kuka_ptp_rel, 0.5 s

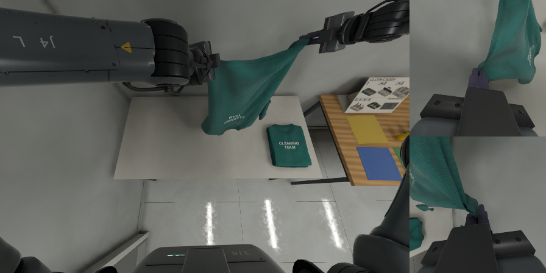R joints 83 52 -53 66 -68 -2 -12, 724 -388 742, 68 36 -64, 62 17 76, 7. L joints 133 12 -124 104 -37 -18 94, 618 -35 752, 77 -31 -55, -62 -17 -77, 3. Torso joints 778. Base. Camera 216 -2 1085, 36 -1 -93, -3 -100 0

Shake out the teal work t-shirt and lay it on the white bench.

R: PTP_REL {A1 0.07, A2 -0.05, A3 -0.03, A4 -0.11, A5 -0.01, A6 0.01, A7 -0.06}
R: GRIP(4.4)
L: PTP_REL {A1 0.00, A2 -0.02, A3 0.00, A4 -0.06, A5 0.02, A6 0.02, A7 -0.03}
L: GRIP(0.7)
SET_base({forward 12.1, left -39.2, turn_left 8.89})
